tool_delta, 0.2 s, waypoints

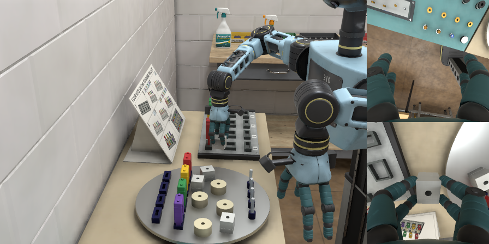R 121 727 1444, 2 100 0, -31 1 -95, 32, tips 19 -23 131, 19 25 131, -19 25 131, -19 -24 131. L 218 505 691, 0 100 0, -16 0 99, 112, tips 19 66 131, 19 -66 131, -19 -66 131, -19 66 131. Base. Camera 843, -1 42 91, 100 2 0

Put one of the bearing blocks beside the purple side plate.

R496414505503501496486t500514496i500479493m500480493r500519494 L500499500500500500500 B500500500
